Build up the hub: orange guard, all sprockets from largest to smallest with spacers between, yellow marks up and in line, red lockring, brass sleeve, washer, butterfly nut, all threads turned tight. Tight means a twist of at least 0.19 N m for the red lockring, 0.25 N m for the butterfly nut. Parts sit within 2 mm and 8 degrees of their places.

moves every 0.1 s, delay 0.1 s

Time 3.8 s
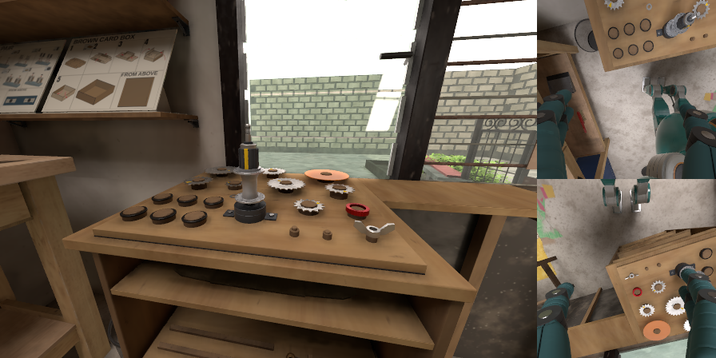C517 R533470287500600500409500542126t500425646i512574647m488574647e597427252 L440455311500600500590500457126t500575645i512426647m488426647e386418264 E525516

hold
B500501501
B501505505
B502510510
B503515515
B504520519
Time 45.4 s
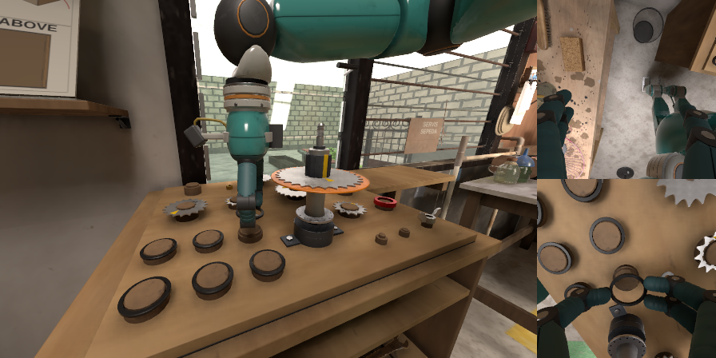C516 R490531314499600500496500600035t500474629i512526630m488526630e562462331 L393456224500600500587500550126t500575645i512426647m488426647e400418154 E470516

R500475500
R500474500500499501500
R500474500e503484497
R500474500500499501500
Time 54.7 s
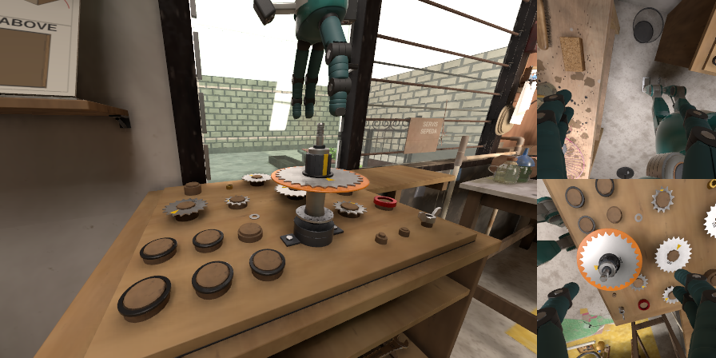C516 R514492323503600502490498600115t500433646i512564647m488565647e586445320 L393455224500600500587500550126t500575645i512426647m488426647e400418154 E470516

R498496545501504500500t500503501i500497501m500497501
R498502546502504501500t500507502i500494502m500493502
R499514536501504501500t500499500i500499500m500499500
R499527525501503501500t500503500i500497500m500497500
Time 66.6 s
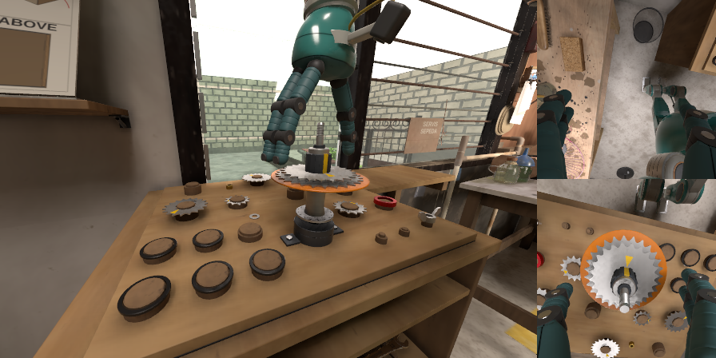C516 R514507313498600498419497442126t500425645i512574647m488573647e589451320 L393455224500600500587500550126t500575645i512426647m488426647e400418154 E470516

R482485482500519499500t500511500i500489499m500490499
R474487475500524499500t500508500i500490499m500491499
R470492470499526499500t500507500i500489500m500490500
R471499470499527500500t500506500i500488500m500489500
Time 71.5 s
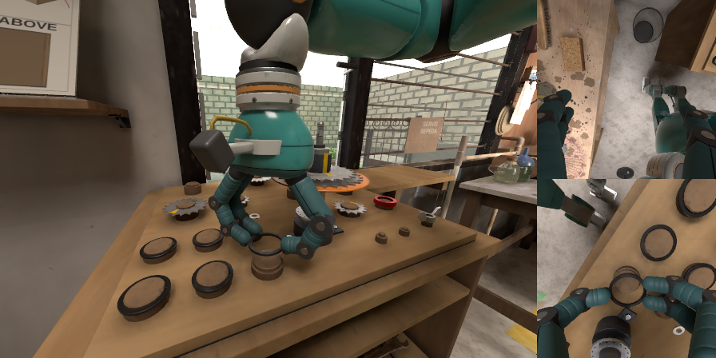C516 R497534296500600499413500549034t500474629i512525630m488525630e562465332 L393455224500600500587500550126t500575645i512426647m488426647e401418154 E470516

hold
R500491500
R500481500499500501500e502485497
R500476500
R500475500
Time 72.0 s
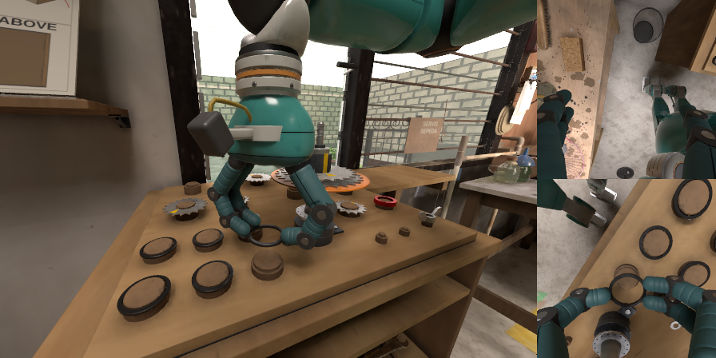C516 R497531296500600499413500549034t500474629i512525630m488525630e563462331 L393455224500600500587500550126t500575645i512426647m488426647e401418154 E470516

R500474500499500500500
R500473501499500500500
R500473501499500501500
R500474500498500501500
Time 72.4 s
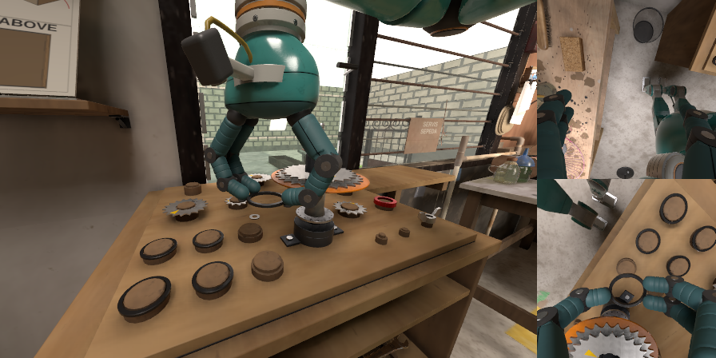C516 R497520296499600498413500549034t500474629i512525630m488525630e565455330 L393456224500600500587500550126t500575645i512426647m488426647e400418154 E470516

R500474500
R499474500499500500500
R500474501499500500500
R500474501499500501500i500497499m500497499
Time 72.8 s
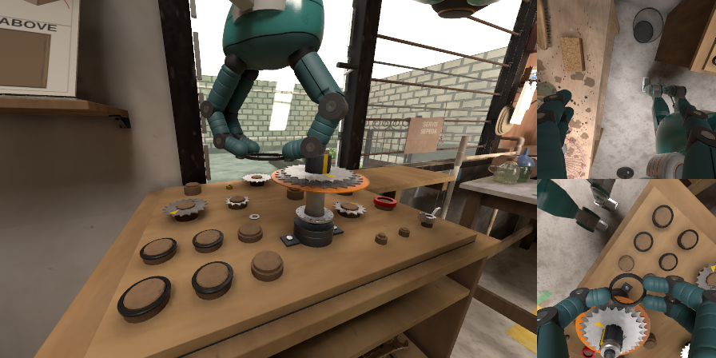C516 R497507296498600496413500549034t500474629i512525630m488525630e566450329 L393456224500600500587500550126t500575645i512426647m488426647e400418154 E470516

R500474501499500501500
R501474502
R508479507498500500500
R515486515498500501500e524495491
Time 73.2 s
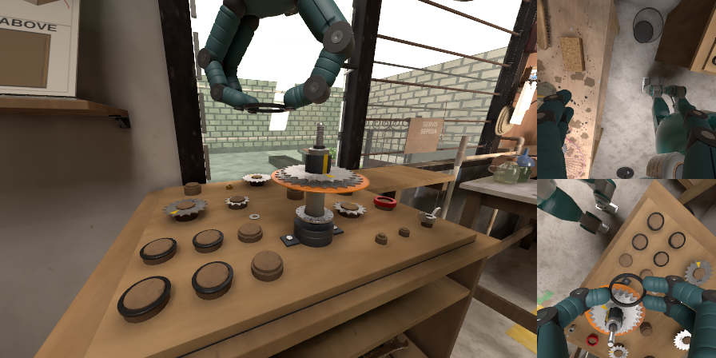C516 R497497297496600495413499548034t500474629i512525630m488525630e568446327 L393456224500600500587500550126t500575645i512426647m488426647e400418154 E470516

R527493526498500501500e539499486
R534498533498500501500e547503482
R533503531
R526509524499500501500
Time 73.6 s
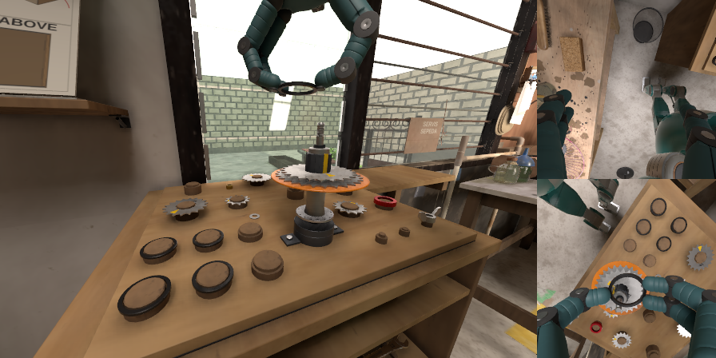C516 R505492305495600492413500548034t500474629i512525630m488525630e583445321 L393455224500600500587500550126t500575645i512426647m488426647e401418154 E470516

R515521514499500501500
R506532506498500500500
R501532502499500500500
R500525500499500501500
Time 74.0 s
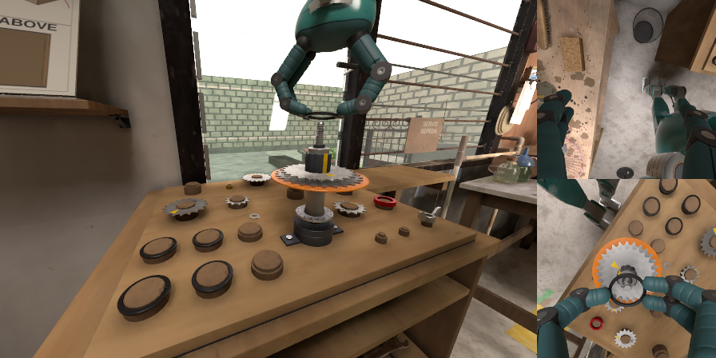C516 R515500313494599489412500548034t500474629i512525630m488525630e592448317 L393455224500600500587500550126t500575645i512426647m488426647e400418154 E470516

R500514499
hold
hold
R500500500
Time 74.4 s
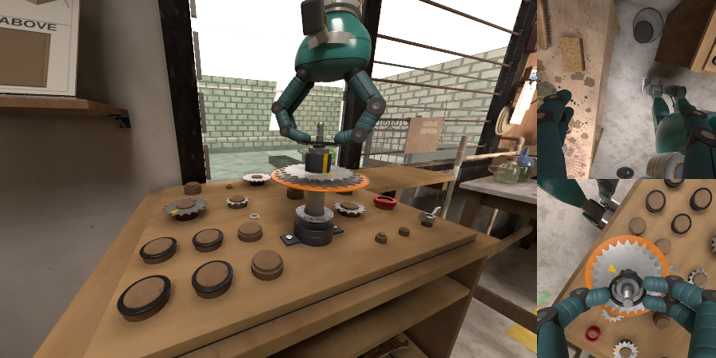C516 R515507313493599488412500548034t500474629i512525630m488525630e593450317 L393455224500600500587500550126t500575645i512426647m488426647e400418154 E470516

R500501500
R500503501
R500504501500500499500
R500504501
R500504501
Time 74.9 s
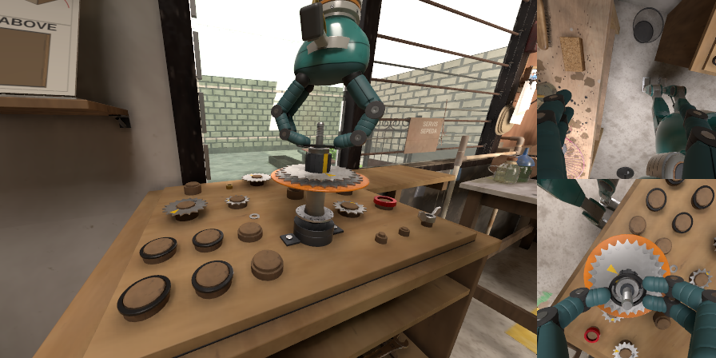C516 R515508313494599488412500548034t500474629i512525630m488525630e593451318 L393455224500600500587500550126t500575645i512426647m488426647e400418154 E470516

R500503500
R500502500
R500501499
R500501498
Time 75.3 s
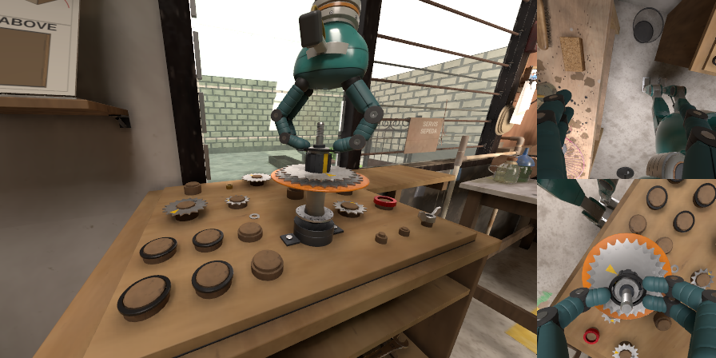C516 R515509314494599488412500548034t500474629i512525630m488525630e593451318 L393455224500600500587500550126t500575645i512426647m488426647e401418154 E470516

R499501498502500499500
R499501499504500498500
R500502499506500497500
R500502499506500496500
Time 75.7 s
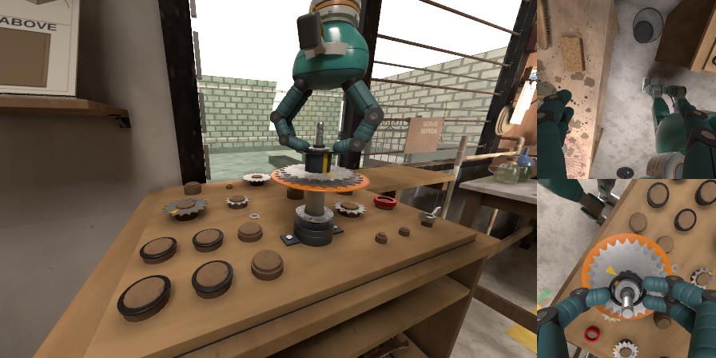C516 R515510313496600492413500548034t500474629i512525630m488525630e592451319 L393455224500600500587500550126t500575645i512426647m488426647e400418154 E470516

R499502500506500497500
R500502500505500498500
R500503500
R500504500501500499500
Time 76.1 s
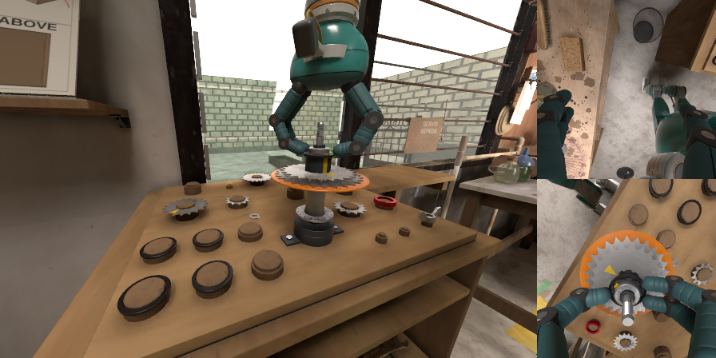C516 R515511313500600500413500549034t500474629i512525630m488525630e589451320 L393455224500600500587500550126t500575645i512426647m488426647e401418154 E470516

R500505500
R500506500
R500506500
R500505500
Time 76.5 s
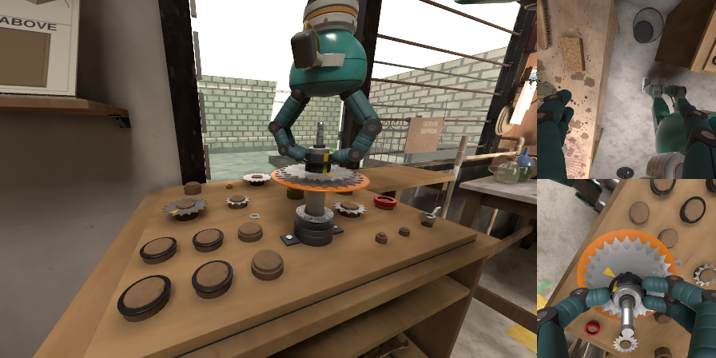C516 R515513313500600500413500549034t500474629i512525630m488525630e588452321 L393455224500600500587500550126t500575645i512426647m488426647e401418154 E470516

R500505500
R500506500t500503500
R500504500t500501500i500499500m500499500
Rt500500499i500501500m500501500
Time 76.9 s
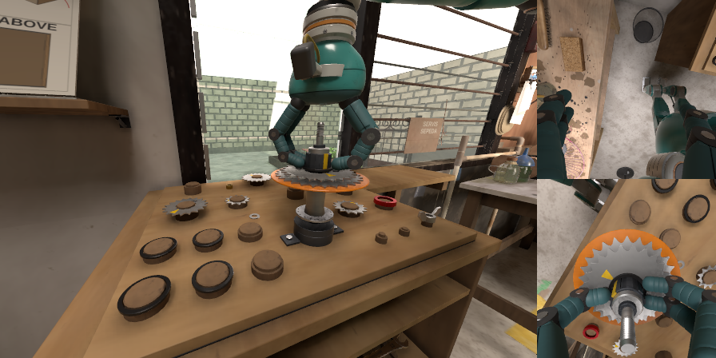C516 R515515313500600500413500548034t500474630i512525630m488525630e588453321 L393455224500600500587500550126t500575645i512426647m488426647e401418154 E470516

Rt500498499i500502500m500502500
Rt500497500i500503500m500503500
Rt500497500
Ri500502500m500502500
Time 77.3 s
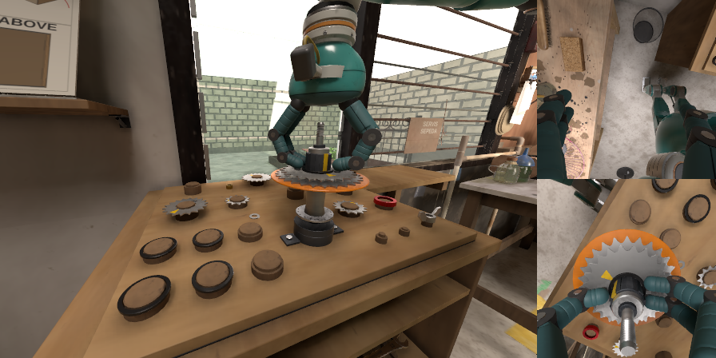C516 R515515313500600500413500548039t500471629i512527630m488527630e588453321 L393455224500600500587500550126t500575645i512426647m488426647e401418154 E470516

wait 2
R500499500
R500496500
R500494500
R500494500
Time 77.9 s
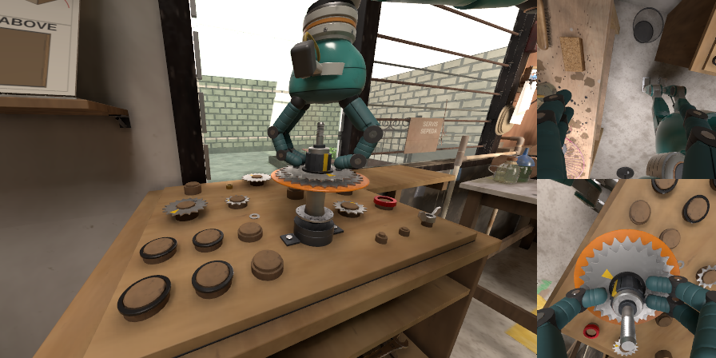C516 R515514313500600500413500549041t500471629i512528630m488528630e588453321 L393455224500600500587500550126t500575645i512426647m488426647e401418154 E470516

R500494500
R500494500
R500495500
R500495500e500493498
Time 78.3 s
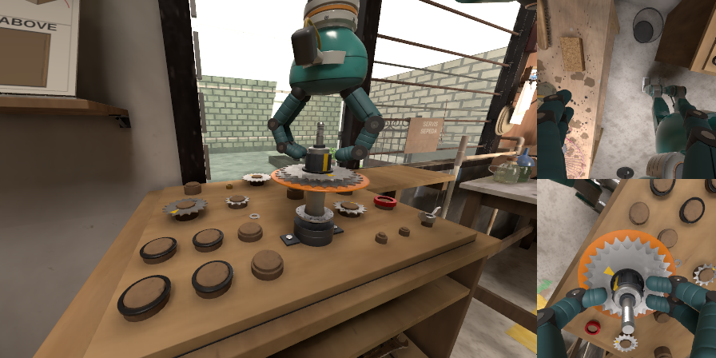C516 R515512313500600500413500549041t500471629i512528630m488528630e589452321 L393455224500600500587500550126t500575645i512426647m488426647e401418154 E470516

R500496500e499495499
hold
hold
hold
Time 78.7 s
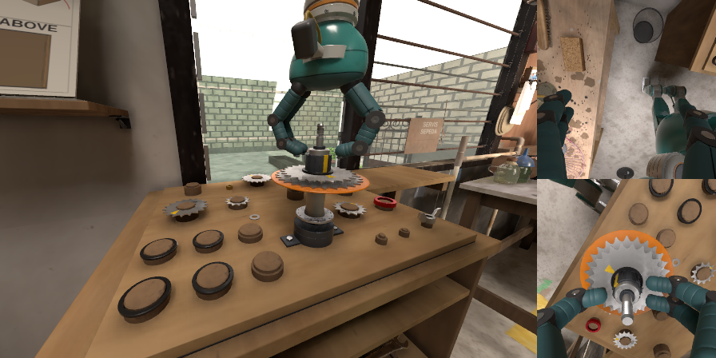C516 R515511313500600500413500549041t500471629i512528630m488528630e589451320 L393456224500600500587500550126t500575645i512426647m488426647e401418153 E470516

R500499500
R500493500
R500488500
R500486501
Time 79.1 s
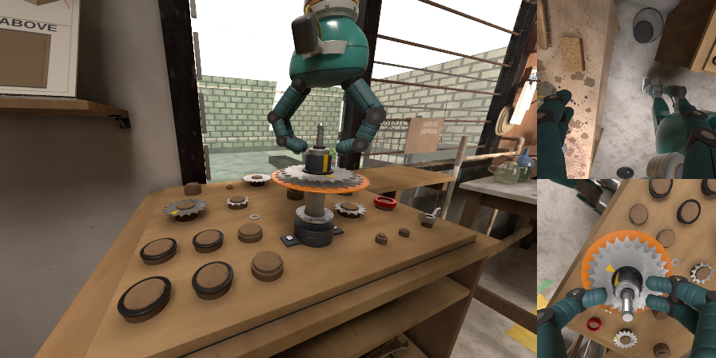C516 R515509313500600500413500548041t500471629i512528630m488528630e589451320 L393456224500600500587500550126t500575645i512426647m488426647e400418154 E470516

R500487500
R500492500
hold
hold
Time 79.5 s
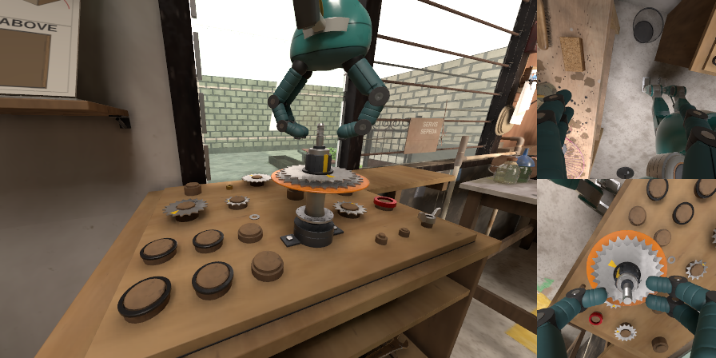C516 R515505313500600500413500548041t500471629i512528630m488528630e589449320 L393456224500600500587500550126t500575645i512426647m488426647e400418154 E470516

hold
Rt500498503i500502503m500502503
Rt500493508i500512510m500512510
Rt500475516i500528516m500528516
Rt500461514i500533513m500533513
Rt500470508i500527506m500527506
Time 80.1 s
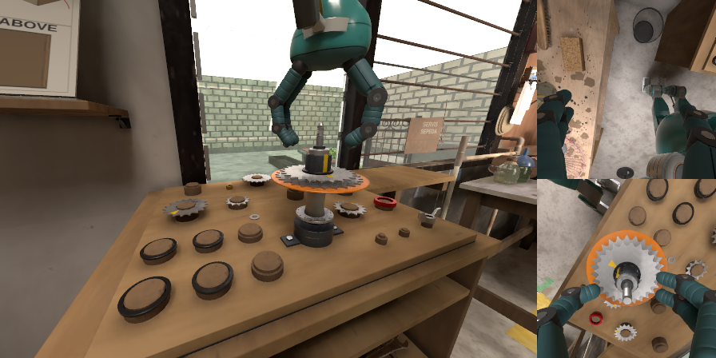C516 R515505313500600500413500548079t500454643i512549645m488549644e589449320 L393456224500600500587500550126t500575645i512426647m488426647e400418154 E470516

Rt500481500
Rt500491498i500510499m500510499
hold
hold
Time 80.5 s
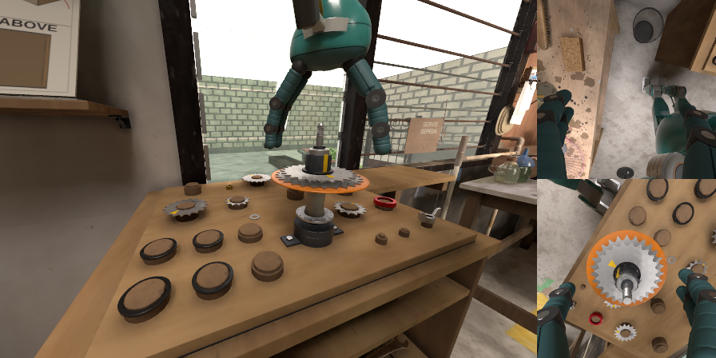C516 R515505313500600500413500548126t500426646i512572647m488572647e589449320 L393456224500600500587500550126t500575645i512426647m488426647e400418154 E470516

Rt500499500
R498500505t500511500i500491500m500491500
R495501514t500513500i500487500m500487500
R490503527500501500500t500511500i500489500m500488500
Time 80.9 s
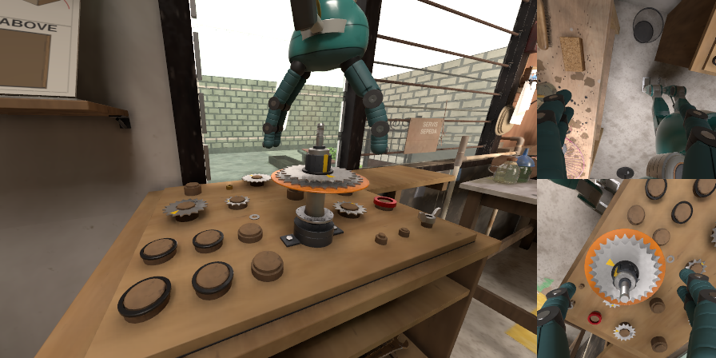C516 R514505315500600500413500548120t500431646i512568647m488568647e588449320 L393456224500600500587500550126t500575645i512426647m488426647e400418154 E470516

R484505541500502501500t500508500i500491500m500495500
R480510551t500505500i500496500m500495500
R478515555501502500500t500501500i500501500m500499500e475509514
R478519557501502500500t500498500i500497500m500496500
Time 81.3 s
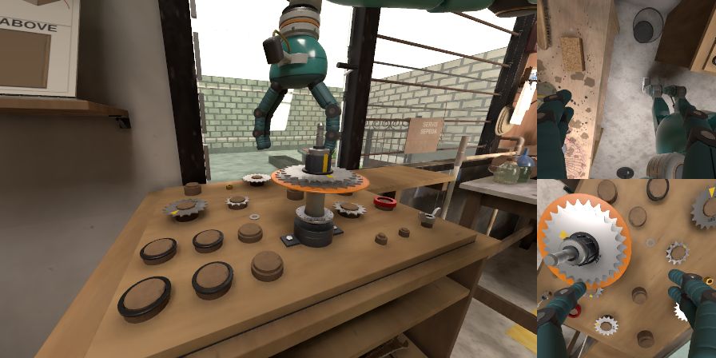C516 R507508333499600499414500550100t500442646i512558647m488559647e582453324 L393456224500600500587500550126t500575645i512426647m488426647e400418154 E470516

R477520557502502501500t500499500i500498500m500498500
R478522557502502501500t500501500i500499500
R478523557502502501500t500507501i500496501m500495501
R479523555502502501500t500501500i500499500m500499500
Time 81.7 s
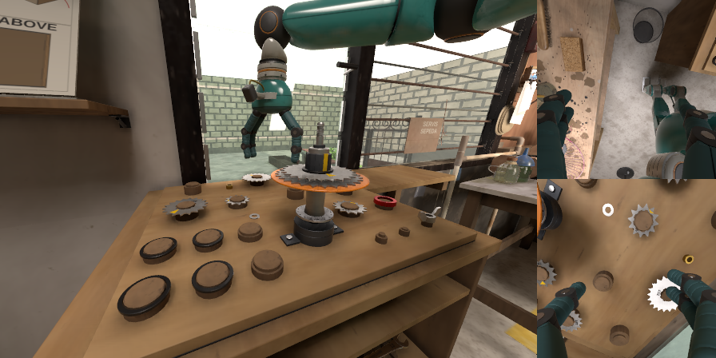C516 R497516358499600500415499553099t500441646i512557647m488557647e569458330 L393455224500600500587500550126t500575645i512426647m488426647e401418154 E470516

R480521550t500504500i500496500m500496500e460513506
R483517542502501501500t500499499i500501499m500500499e464509503
R487511530502501501500t500499499m500502499
R493507518m500503500
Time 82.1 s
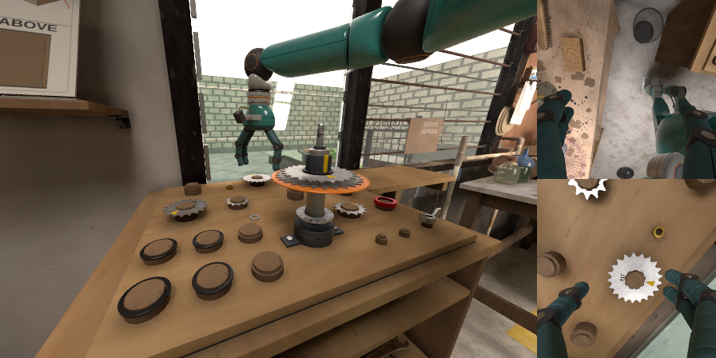C516 R490525377498600500417498555094t500444646i512555647m488554647e553465332 L393456224500600500587500550126t500575645i512426647m488426647e401418153 E470516

R497502508i500501500
hold
hold
hold
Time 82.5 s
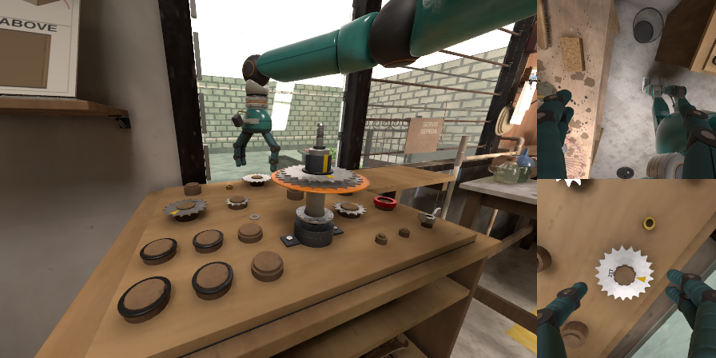C516 R488526380497600501417497555097t500443645i512557646m488557647e548466332 L393456224500600500587500550126t500575645i512426647m488426647e400418154 E470516

R500506500
R500513500
R500516499
R500514500
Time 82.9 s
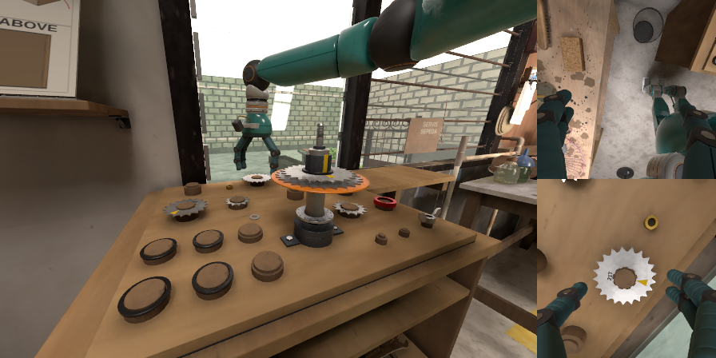C516 R489530380497600501417497555097t500443645i512557647m488557647e548468333 L393456224500600500587500550126t500575645i512426647m488426647e400418154 E470516

R499513500
R500511500
hold
hold
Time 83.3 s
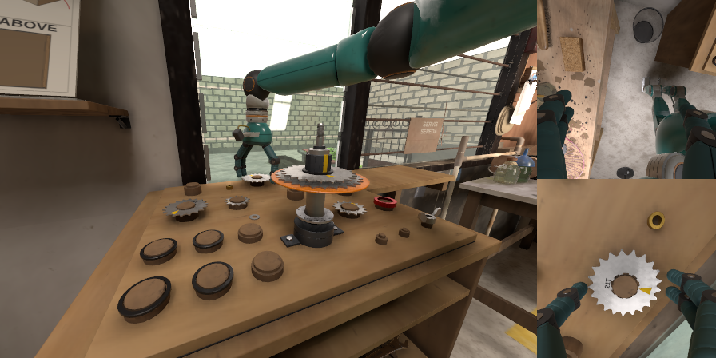C516 R489535380497600501417497555097t500443645i512557647m488557647e548471332 L393456224500600500587500550126t500575645i512426647m488426647e400418154 E470516

R500500500
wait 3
R499501500t500505500i500496500m500496500
Rt500506500i500489500m500489500
R500500500i500495500
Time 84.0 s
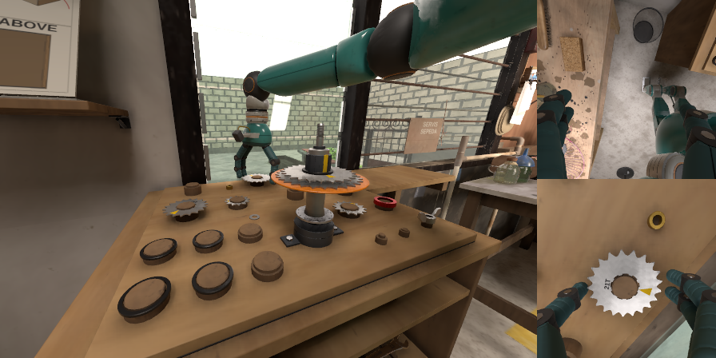C516 R488535380497600501417497555092t500445645i512555647m488555647e548471332 L393456224500600500587500550126t500575645i512426647m488426647e400418154 E470516

Rt500502500i500495500m500495500
Rt500497500i500499500m500499500
Rt500500501i500497500m500498500
Rt500504501i500495500m500495500
Rt500508500i500493500m500493500
Ri500493500m500493500
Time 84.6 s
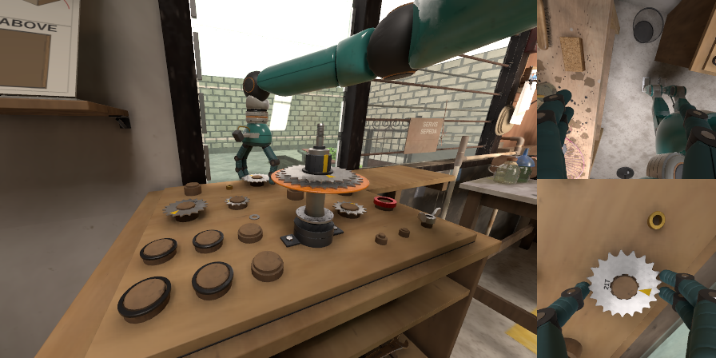C516 R488535380497600501417497555085t500446646i512548646m488548647e548471332 L393456224500600500587500550126t500575645i512426647m488426647e400418154 E470516

Rt500507500m500493500
hold
R500499500
R500498500
hold
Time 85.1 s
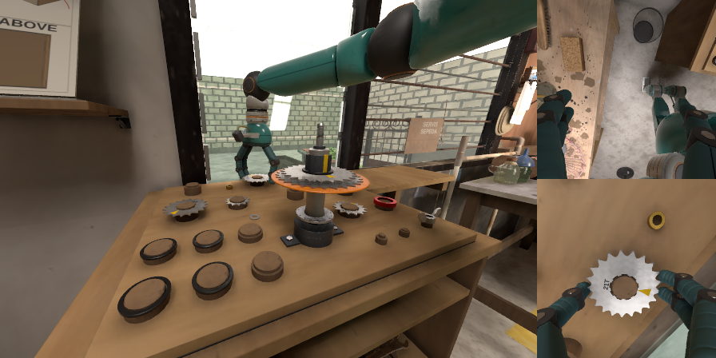C516 R488535380497600501417497555082t500447646i512546647m488546647e548471332 L393456224500600500587500550126t500575645i512426647m488426647e400418154 E470516

hold
hold
R500492500
R500486498500499500500
